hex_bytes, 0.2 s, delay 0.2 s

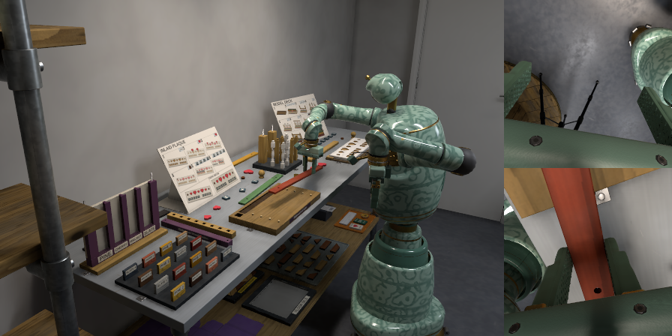R 270 732 1939, 0 100 0, -79 0 61, 34. L 410 611 1365, 0 100 0, 23 0 97, 110. Base. Camera 839, 0 35 94, 100 0 0

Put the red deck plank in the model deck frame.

800800800800800800C7C80080080080080080000085C9EB7D2
